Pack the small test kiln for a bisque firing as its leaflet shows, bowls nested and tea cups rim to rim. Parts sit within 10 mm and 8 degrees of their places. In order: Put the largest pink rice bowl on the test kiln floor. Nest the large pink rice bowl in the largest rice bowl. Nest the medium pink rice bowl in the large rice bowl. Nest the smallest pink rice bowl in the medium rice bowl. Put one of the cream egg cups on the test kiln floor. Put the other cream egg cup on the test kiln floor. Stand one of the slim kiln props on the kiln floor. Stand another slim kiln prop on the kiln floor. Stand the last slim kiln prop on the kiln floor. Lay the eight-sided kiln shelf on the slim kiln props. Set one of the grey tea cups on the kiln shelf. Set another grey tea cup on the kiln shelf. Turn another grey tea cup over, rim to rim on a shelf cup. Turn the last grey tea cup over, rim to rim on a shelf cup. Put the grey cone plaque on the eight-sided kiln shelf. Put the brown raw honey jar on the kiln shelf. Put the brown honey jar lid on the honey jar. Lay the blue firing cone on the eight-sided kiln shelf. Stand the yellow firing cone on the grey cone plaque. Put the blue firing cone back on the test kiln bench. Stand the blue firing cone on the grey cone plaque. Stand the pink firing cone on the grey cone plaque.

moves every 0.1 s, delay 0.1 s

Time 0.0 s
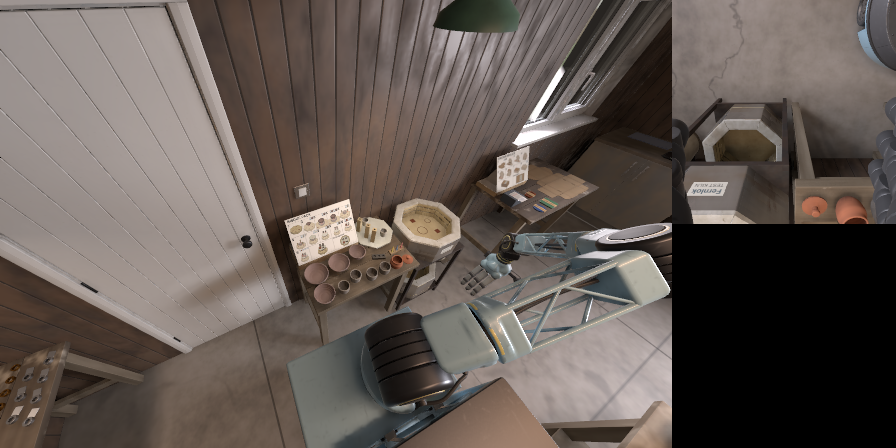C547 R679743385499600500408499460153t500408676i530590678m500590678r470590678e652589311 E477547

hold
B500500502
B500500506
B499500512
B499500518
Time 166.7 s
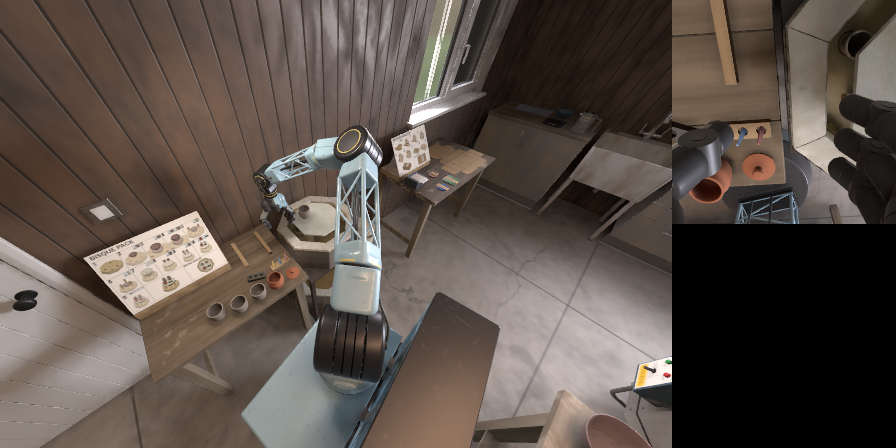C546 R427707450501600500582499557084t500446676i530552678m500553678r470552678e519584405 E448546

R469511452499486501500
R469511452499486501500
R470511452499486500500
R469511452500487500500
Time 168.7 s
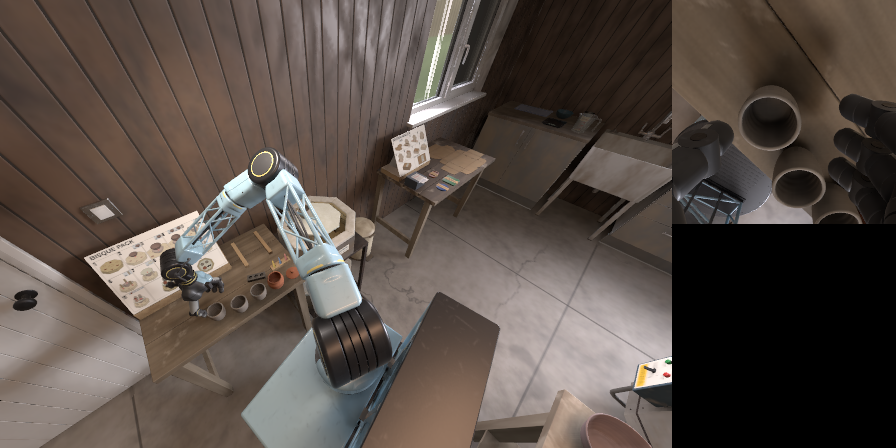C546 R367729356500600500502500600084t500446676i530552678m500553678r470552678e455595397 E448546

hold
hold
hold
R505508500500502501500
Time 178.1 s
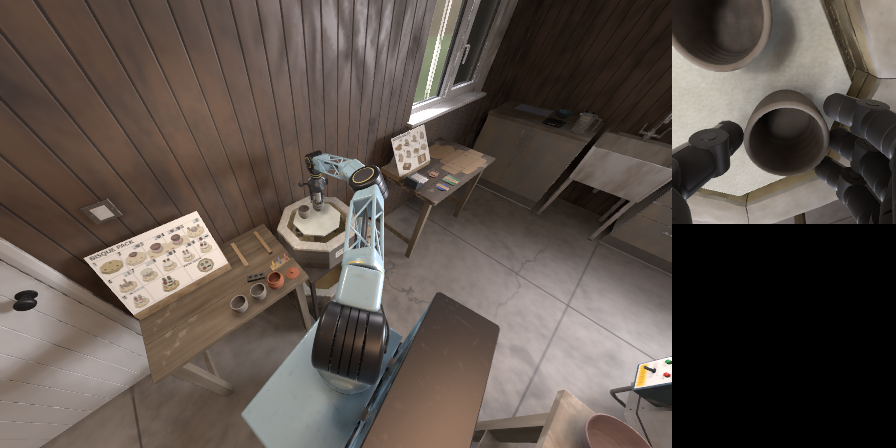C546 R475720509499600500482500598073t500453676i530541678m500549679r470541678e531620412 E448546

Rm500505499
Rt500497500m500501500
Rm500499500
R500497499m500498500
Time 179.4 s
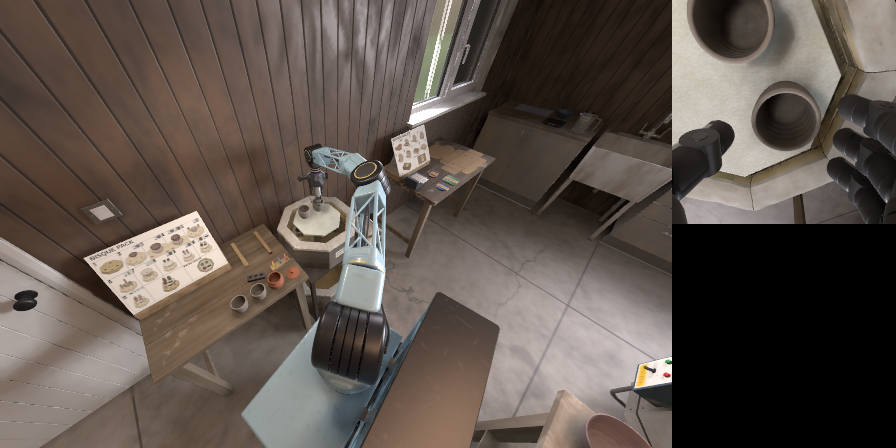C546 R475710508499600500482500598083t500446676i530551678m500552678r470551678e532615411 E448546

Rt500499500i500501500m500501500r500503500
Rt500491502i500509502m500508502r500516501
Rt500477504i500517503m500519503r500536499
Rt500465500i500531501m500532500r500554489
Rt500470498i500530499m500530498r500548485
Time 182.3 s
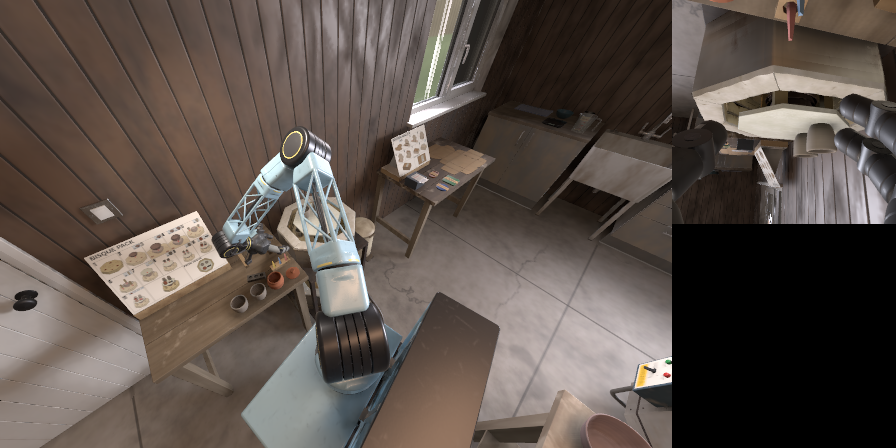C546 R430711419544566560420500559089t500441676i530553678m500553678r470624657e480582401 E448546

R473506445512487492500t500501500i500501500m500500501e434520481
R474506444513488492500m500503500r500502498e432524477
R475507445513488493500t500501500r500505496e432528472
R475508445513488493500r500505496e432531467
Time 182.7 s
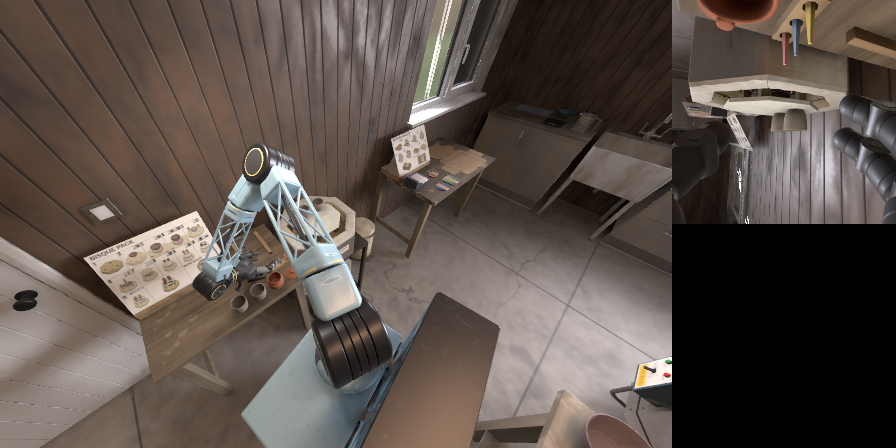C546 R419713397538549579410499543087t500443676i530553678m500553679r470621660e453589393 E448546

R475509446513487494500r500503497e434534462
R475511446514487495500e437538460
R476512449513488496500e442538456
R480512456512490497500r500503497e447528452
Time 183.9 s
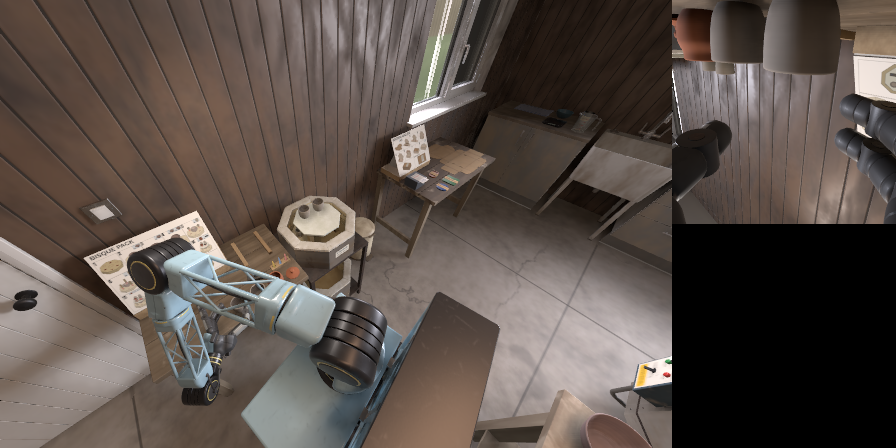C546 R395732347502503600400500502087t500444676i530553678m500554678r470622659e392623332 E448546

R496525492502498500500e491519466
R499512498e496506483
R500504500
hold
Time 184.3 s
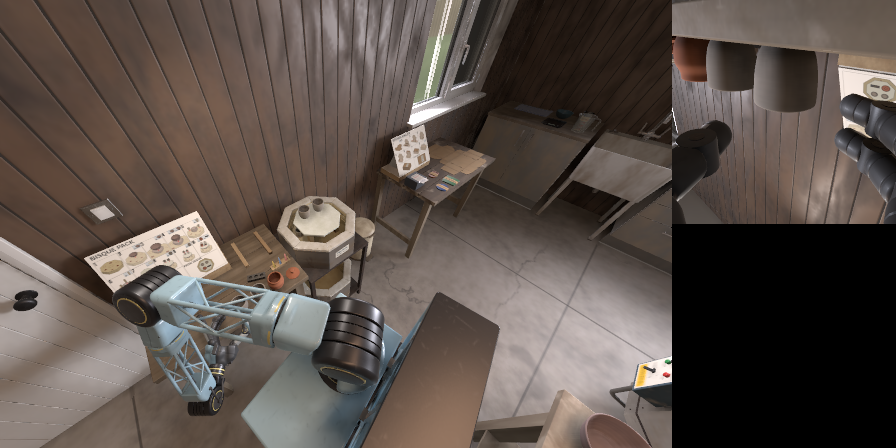C546 R393741344500499600400500500087t500444676i530553678m500554678r470623659e388633316 E448546

hold
R500505510e499499496
R500511521e497498487
R500513530e496498480
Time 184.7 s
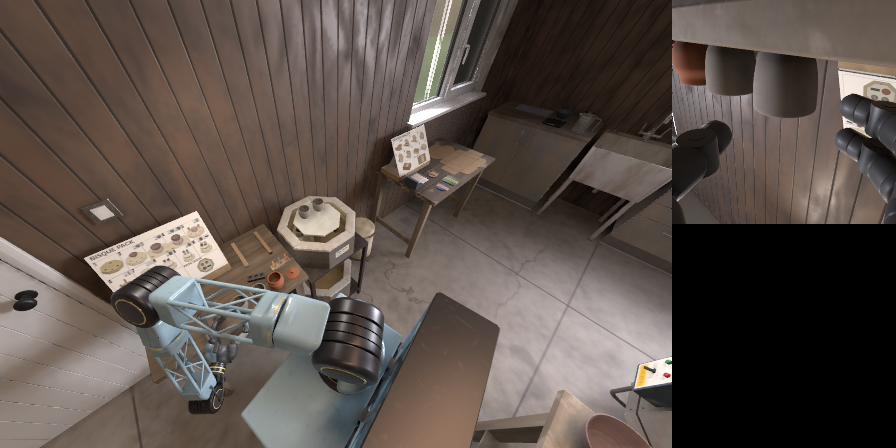C546 R393741346500500600400500500087t500444676i530553678m500554678r470623659e387632315 E448546

R499512532e496496479
R500509528e497498482
R500506521e497498491
R500502511
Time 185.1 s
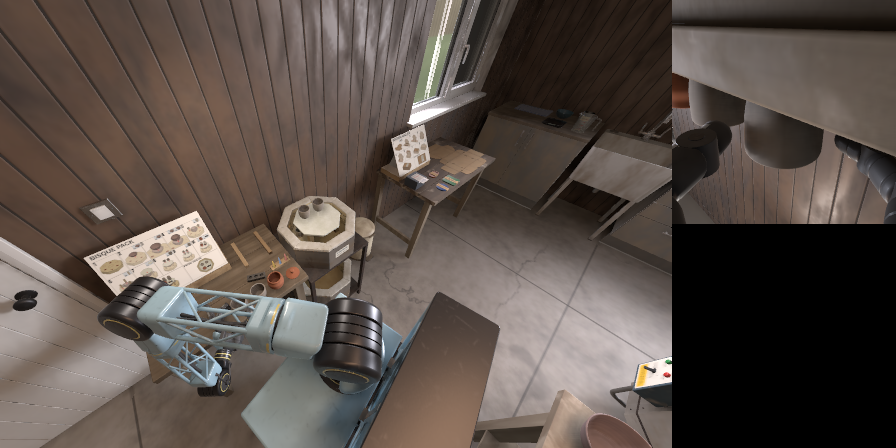C546 R393746358500499600400500500087t500444676i530553678m500554678r470623659e386632307 E448546

hold
hold
hold
Rt500502500i500498500m500498500r500502498
Rt500505500i500495500m500495500
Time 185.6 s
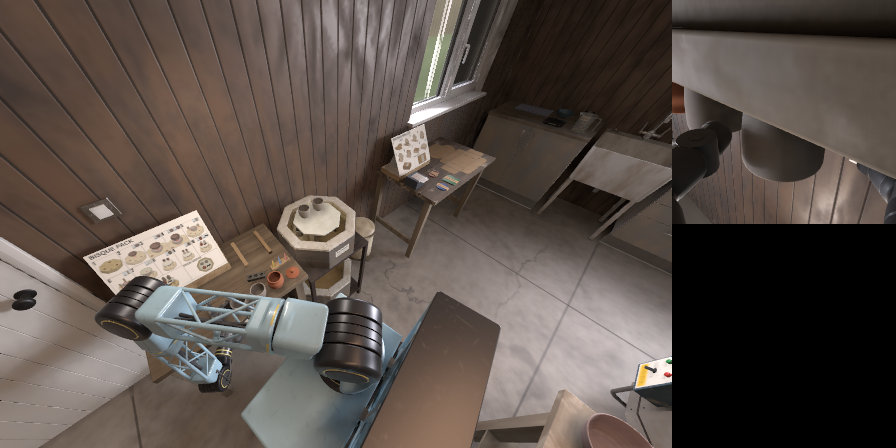C546 R393745360500500600400500500087t500444676i530553678m500554678r470623659e386631307 E448546

Rt500509500i500491500m500492500
Rt500511500i500489500m500489500
Rt500512500i500488500m500488500
Rt500501500i500499500m500499500
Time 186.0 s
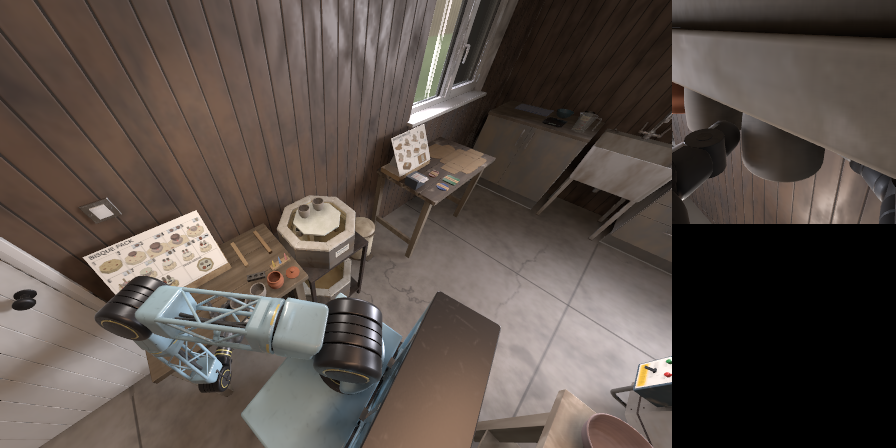C546 R393745360500500600400500500069t500453676i530544678m500545678r470622660e386631307 E448546

Rt500504500i500498500m500498500r500502498
Rt500506499i500497499m500495499r500498502
Rt500508499i500495499r500493505
Rt500508499i500494499m500492499r500492507
R500498500t500508499m500491499r500492506
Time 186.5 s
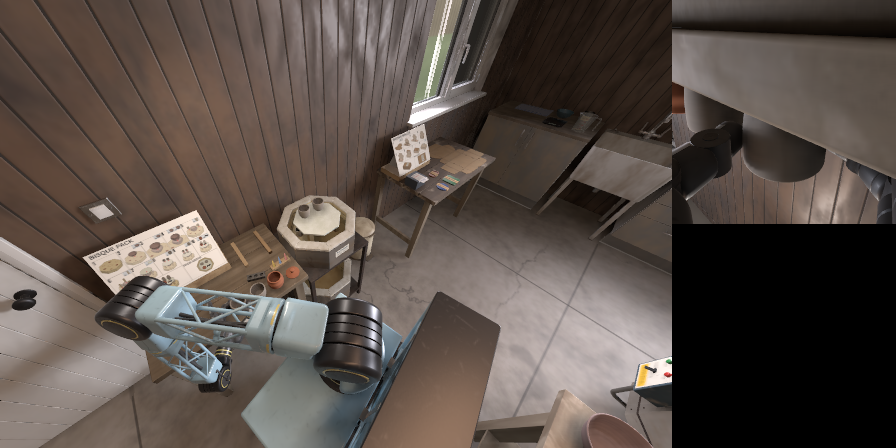C546 R393745360500500600400500500064t500456676i530539678m500543678r470617664e386631307 E448546

R500491501r500492505
R501481502t500508499i500496500r500492505
R503467505500499503500r500493504
R507456510500499507500r500492504
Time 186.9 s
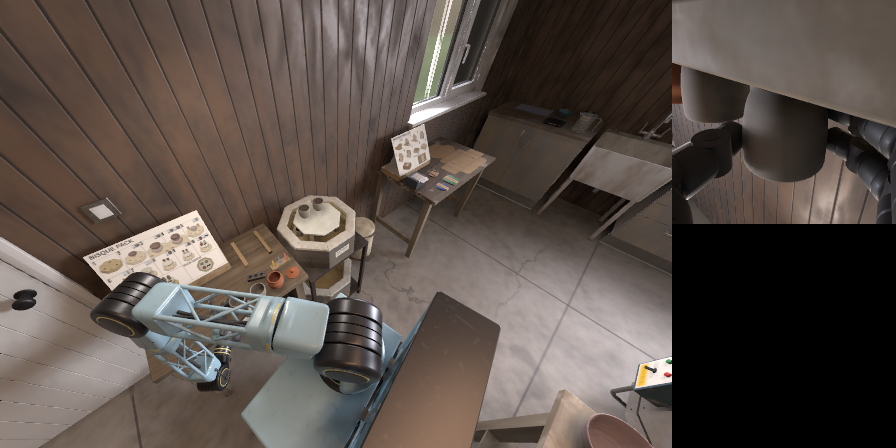C546 R393740360500500600400500500063t500456676i530538678m500543678r470607670e386627307 E448546

R512455519500498512500
R517461528500498517500i500496499r500493503
R520472532500497519500r500493503
R520481533499497520500
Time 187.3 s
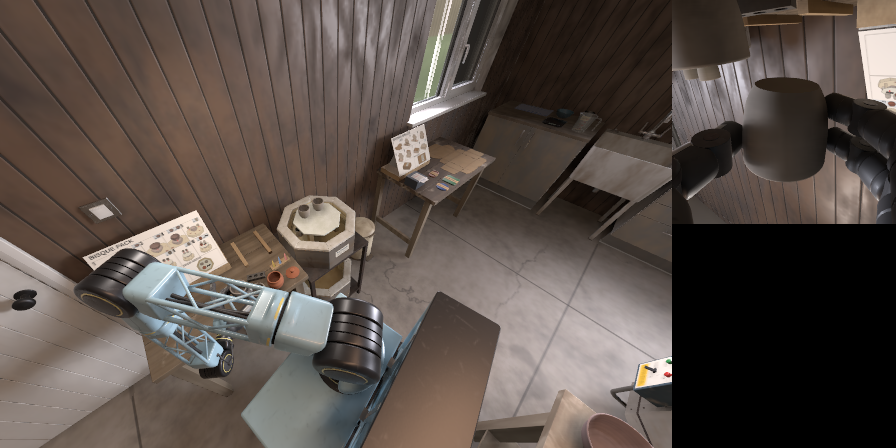C546 R398723369496500600402480496063t500456676i530538678m500543678r470599674e388610312 E448546

R520488532499497520500
R519492533499498520500e508496529
R520495532499497520500
R520495533498497520500
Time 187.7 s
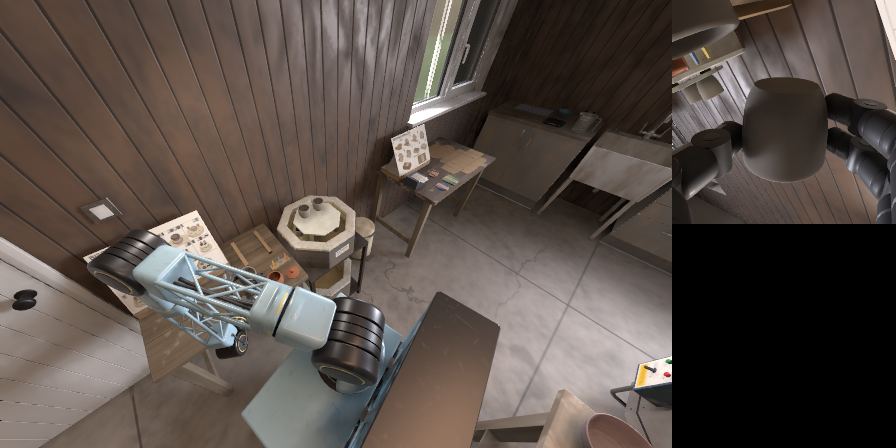C546 R406719382492500600412454493063t500456676i530538678m500543678r470595676e391606322 E448546

R520496532498497520500
R520495532498497520500
R520495532497496520500
R520494532497496520500
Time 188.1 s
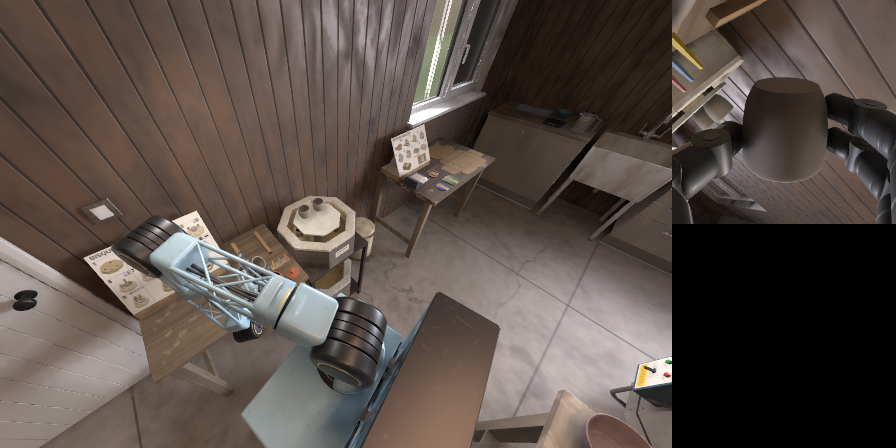C546 R414718395487500599429430491063t500456676i530538678m500543678r470595676e395606333 E448546

R520494532497497520500
R520495532497497520500e517499534
R519495533496497520500e520499535
R520495533496496520500e521498535
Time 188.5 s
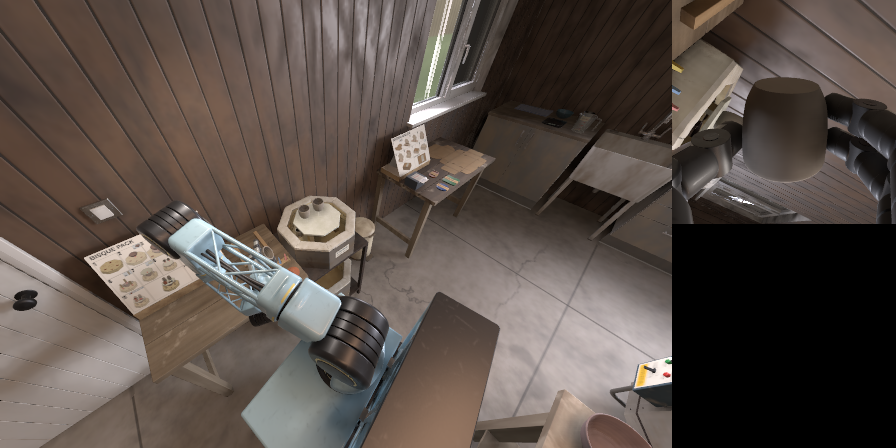C546 R422716408482500598452413491063t500456676i530538678m500543678r470595676e401605346 E448546

R519495532496496520500e522497534
R520495532496497519500
R520495532496497519500
R520494533495496519500
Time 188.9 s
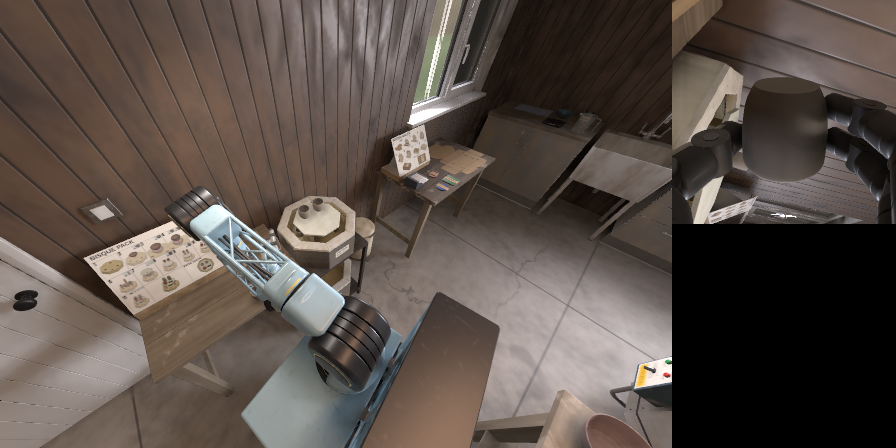C546 R430714422478500598479402495063t500456676i530538678m500543678r470595676e410604360 E448546

R520494533495496520500
R520494532495496520500
R520495532495496519500
R519495532494496519500
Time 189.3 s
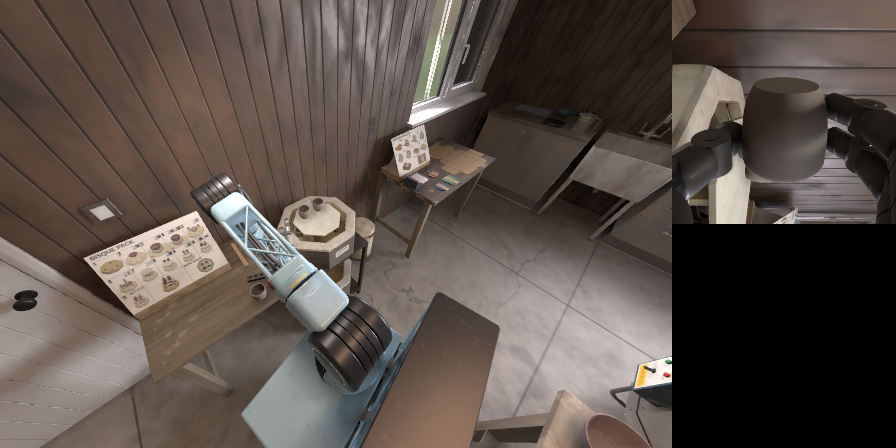C546 R438712435473500596507400502063t500456676i530538678m500543678r470595676e421602373 E448546

R520495532494497519500
R520495532494497519500
R520494532493496519500
R520494532493496519500
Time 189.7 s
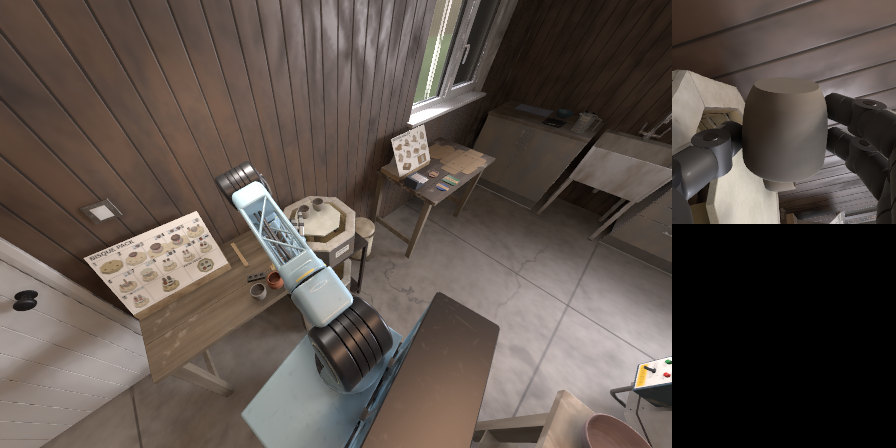C546 R444711446469500595530405510063t500456676i530538678m500543678r470595676e434599384 E448546

R520494532493496519500
R520495532493496519500
R520495533493496519500
R520495532492496518500
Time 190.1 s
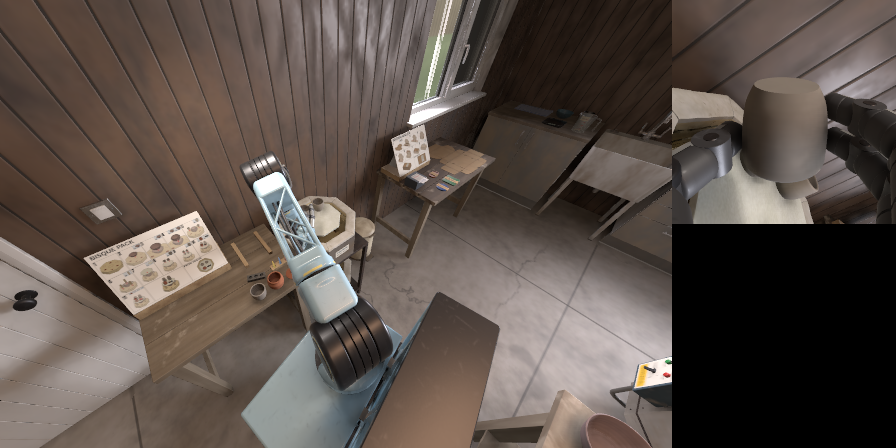C546 R453708461464500593557421522063t500456676i530538678m500543678r470595676e449596393 E448546

R520494532492496518500
R520494532492497518500
R520495532491497518500
R520495532491496518500
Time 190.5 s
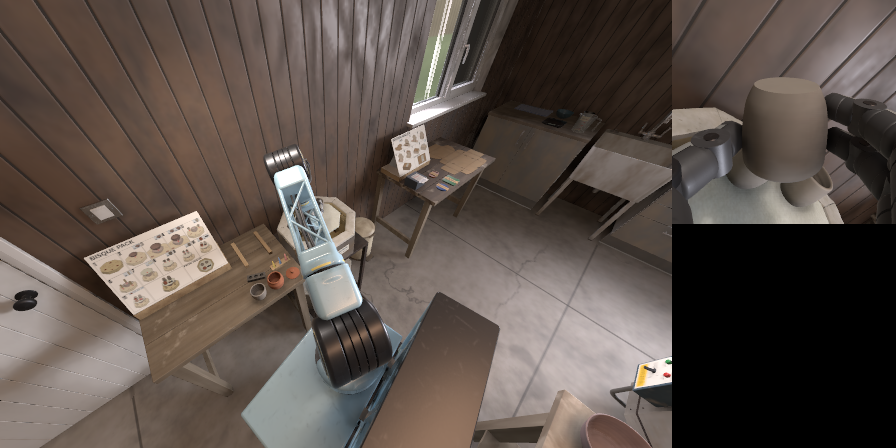C546 R461706475459500591574441533063t500456676i530538678m500543678r470595676e465594400 E448546

R520494532491496518500e535496510
R520494532491496518500e532497508
R519494532491497518500
R519494531491497517500
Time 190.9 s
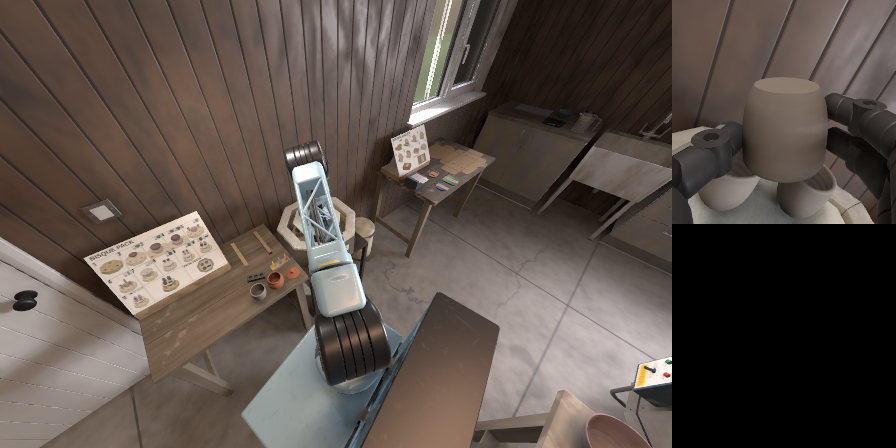C546 R469704488454500589584467543063t500456676i530538678m500543678r470595676e479592405 E448546

R519494530490497517500
R518495528491497516500
R515496523493497512500
R510498516495498508500
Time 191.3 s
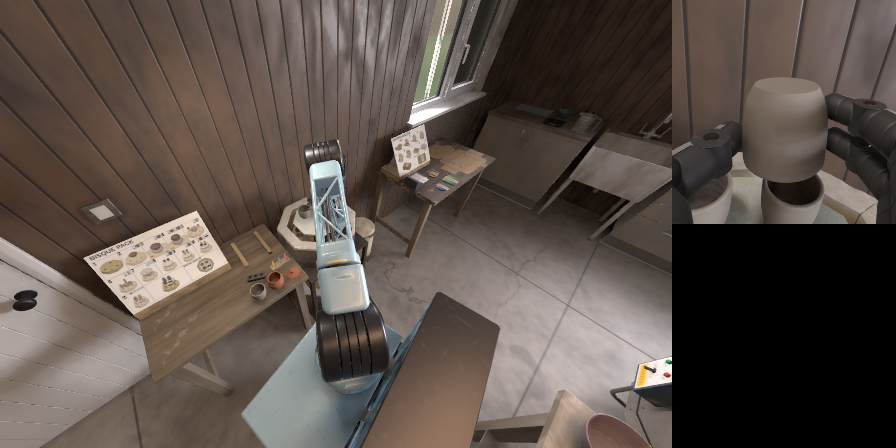C546 R476702500451500587587493549063t500456676i530538678m500543678r470595676e493592407 E448546

R505498508497499504500
hold
hold
hold
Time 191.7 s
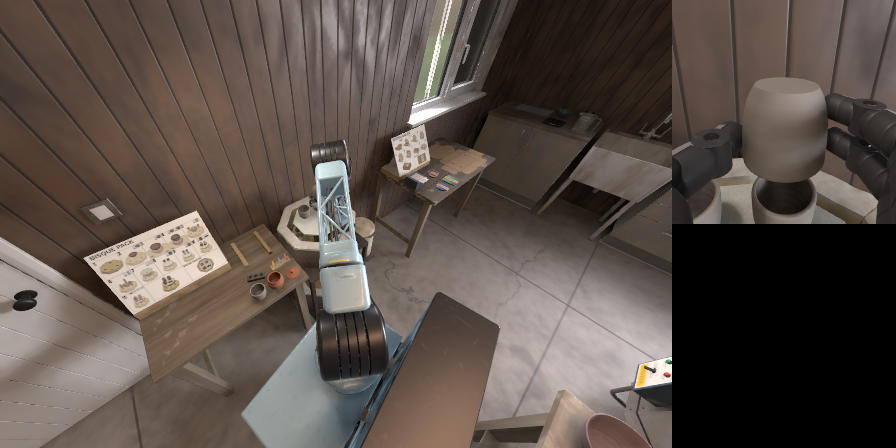C546 R478702503449500586586500551063t500456676i530538678m500543678r470595676e498592408 E448546

R498509507499500501500
R496519513
R496528512
R498528506
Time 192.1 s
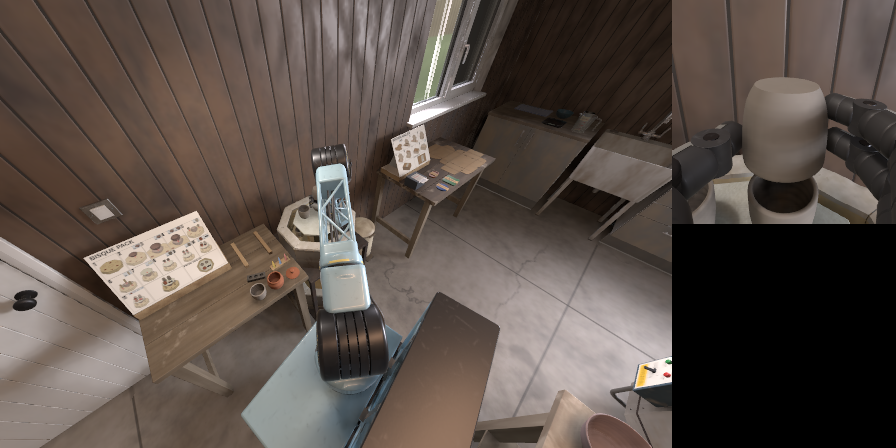C546 R477707507449501586586501551063t500456676i530538678m500543678r470595676e498596409 E448546

R500523501
R500515500e498515503
R500507500e497507501
Re498501500
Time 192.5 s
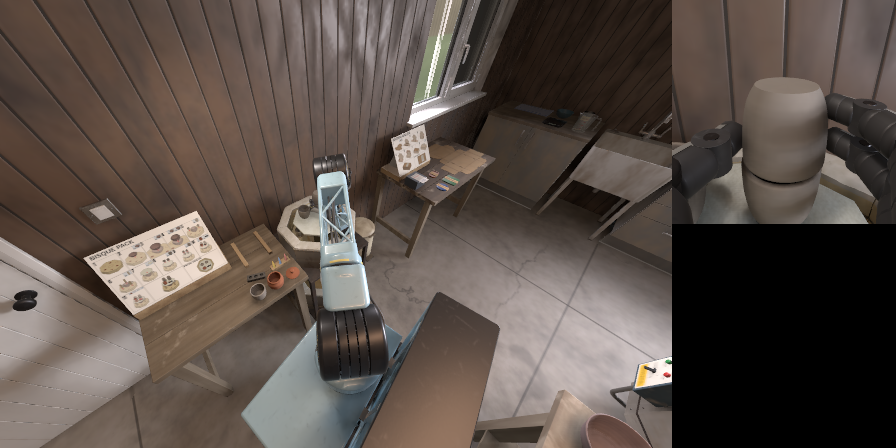C546 R477716507449500586586501551063t500456676i530538678m500543678r470595676e498606411 E448546

hold
hold
R500500500500500501500t500506499i500497499m500494499
Rt500502500i500499500m500498500
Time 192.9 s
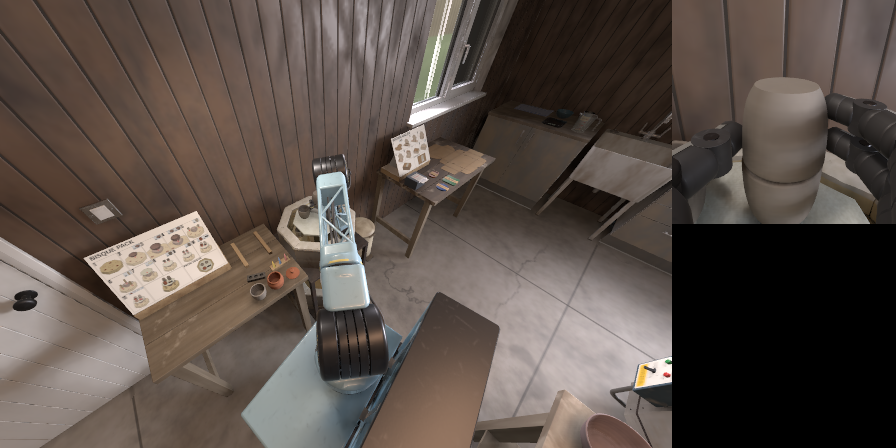C546 R477716508449501586586501551063t500456676i530538678m500543678r470595676e498606411 E448546

Rt500499500i500501500m500501500
hold
Rt500499500i500501500m500501500
Rt500499500i500501500m500501500
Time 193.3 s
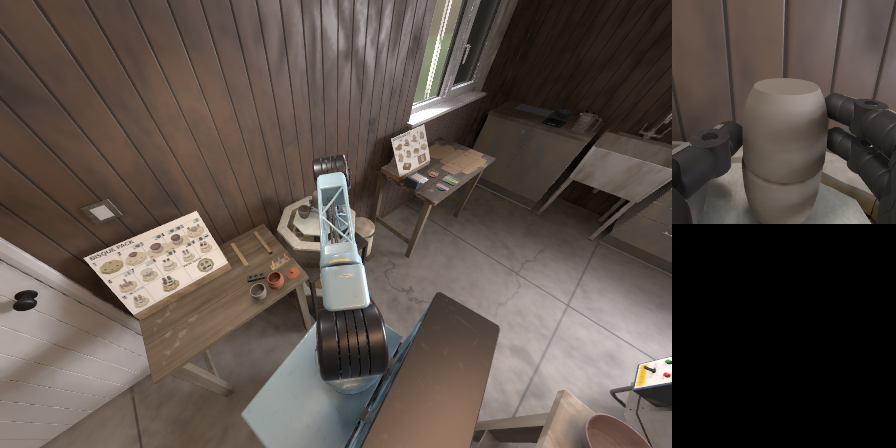C546 R477716508449500586586502551066t500455676i530539678m500544678r470595676e498607411 E448546

Rt500497500i500503500m500503500
Rt500492500i500509500m500506500r500510495
Rt500490500i500512500m500509500r500517491
Ri500512500r500517491
Rm500504500r500516489
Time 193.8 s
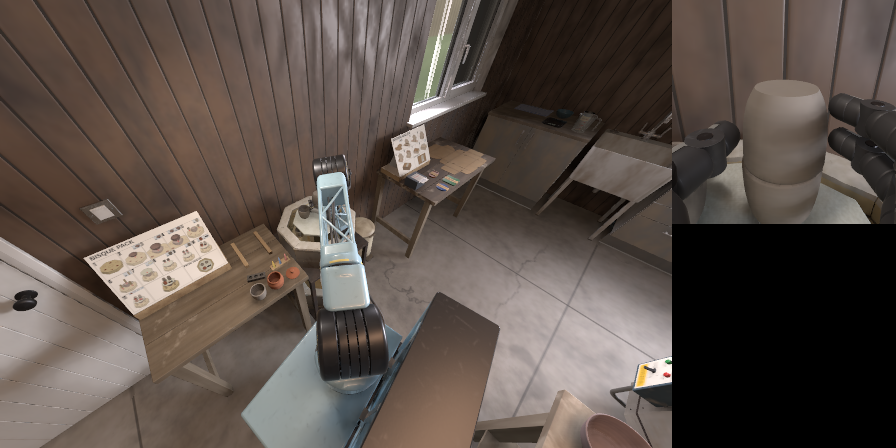C546 R477716508449500586586502551077t500449676i530546678m500550678r470603672e498607411 E448546

Rr500514490
R501499498r500511491
R505494491r500507494
R509486484r500502498
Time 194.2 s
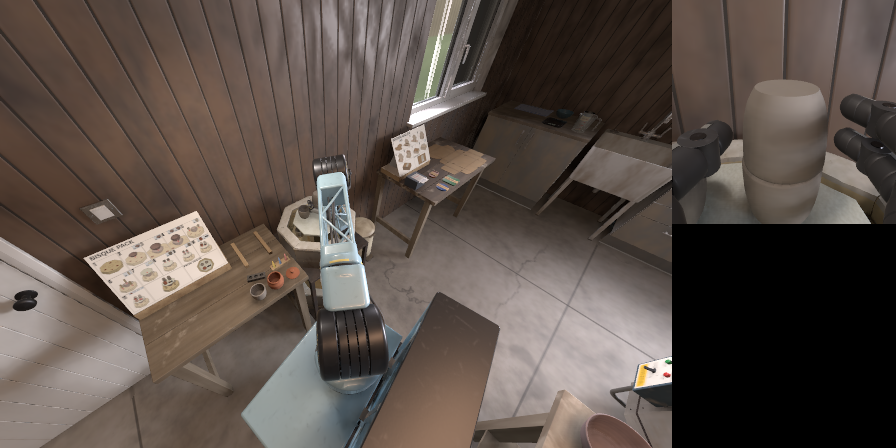C546 R477716507449500586586502551085t500445676i530553678m500553678r470622659e498606411 E448546

R508471487r500505496
R503458493500500499500r500505496
R496455492502501496500e490457487
R492462485505501492500e482463486
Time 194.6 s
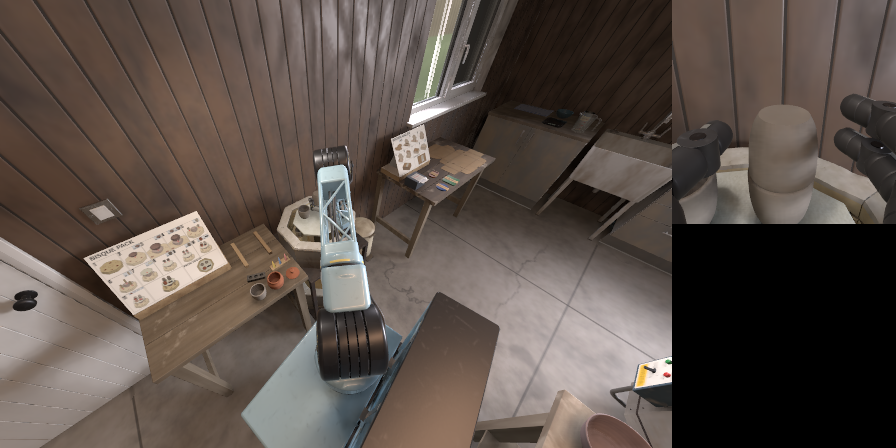C546 R480706503450500587587501550085t500445676i530553678m500553678r470624658e499595409 E448546

R488479477507502487500
R485493472509503485500
R484503469510503483500
R484507469510503483500
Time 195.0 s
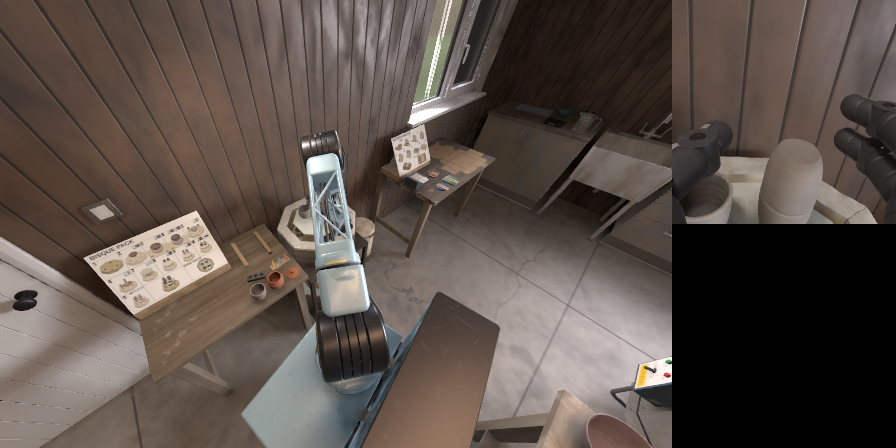C546 R476695494452501588587483547085t500445676i530553678m500553678r470623658e490584404 E448546

R484509469509503483500
R485509468509503483500e466507494
R484508468509503482500
R484508468509503482500
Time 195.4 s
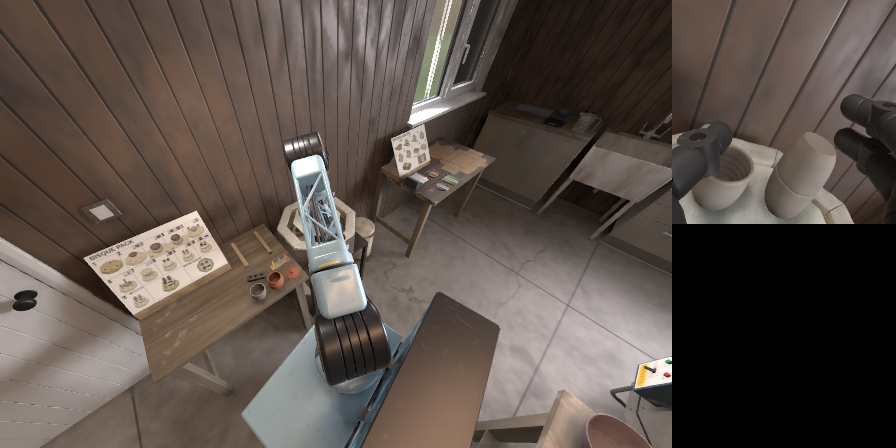C546 R470698482456501590581457540085t500445676i530554678m500553678r470623658e478585402 E448546

R484508469509503483500
R485508469508504483500
R484508469508504482500
R484507468508503482500
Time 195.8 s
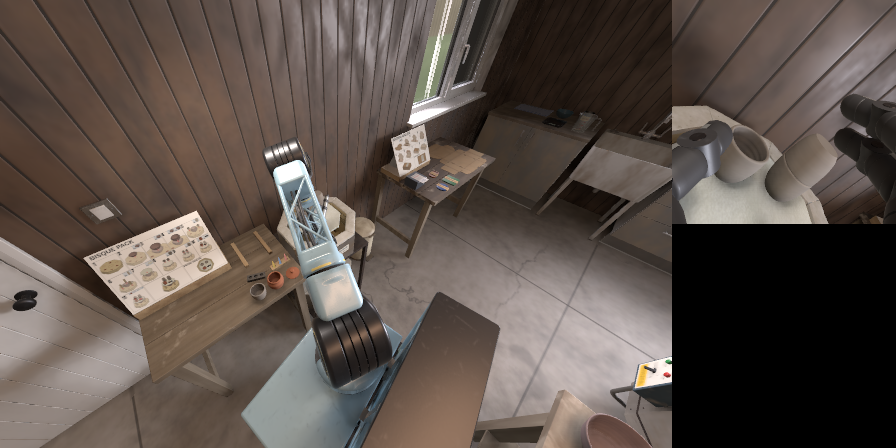C546 R464701469461501592568433530085t500445676i530554678m500553678r470623658e464588398 E448546

R485508468508503482500
R485508469507503482500e464513485
R484508469507503482500e462513483
R484508469507504482500
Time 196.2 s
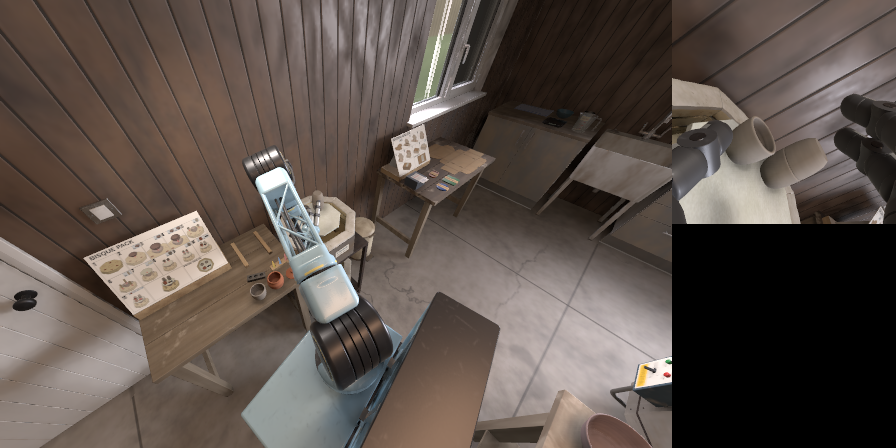C546 R457704456465501594549415519086t500445676i530554678m500553678r470623658e450592393 E448546

R484508468507504482500
R485508469506504482500
R484507469506503482500
R484508468506503481500
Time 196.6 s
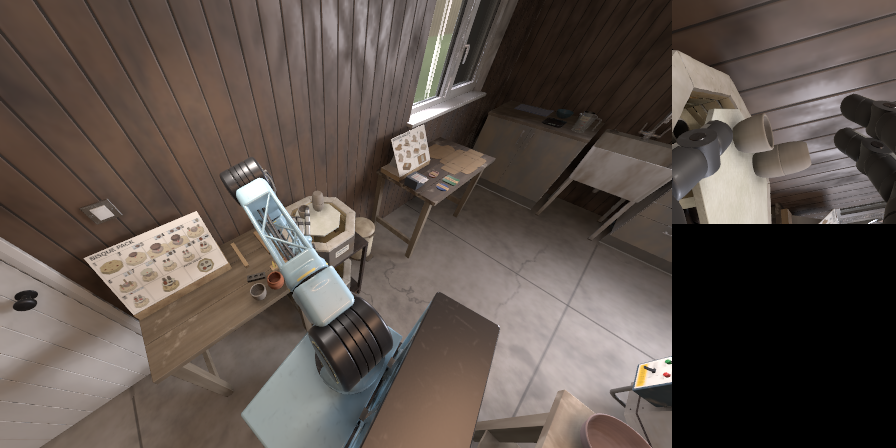C546 R451708443469500595525404509086t500445676i530554678m500553678r470623658e436598385 E448546

R484509468506504481500
R485508469506504481500
R485508469505504481500
R485508469505503481500
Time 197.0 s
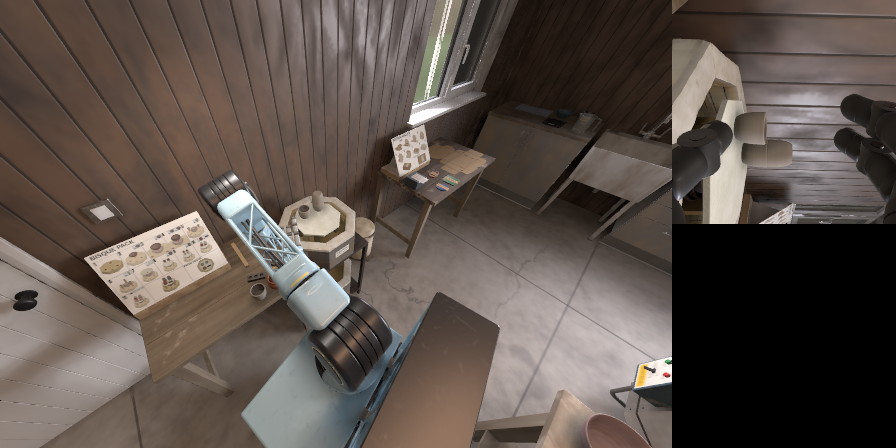C546 R445711430474500596499400500086t500445676i530554678m500553678r470623658e423603375 E448546

R484507468505503482500
R484508468504504482500
R485508469504504481500
R485508469504504481500
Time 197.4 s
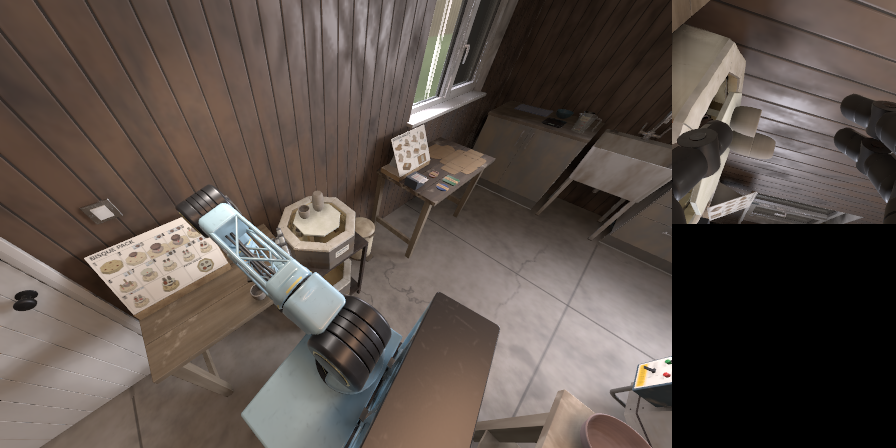C546 R439714417478500598472404494086t500445676i530554678m500553678r470623658e412607363 E448546

R485507469504503481500
R484507469504503481500
R485508468503504480500
R485508468503504481500
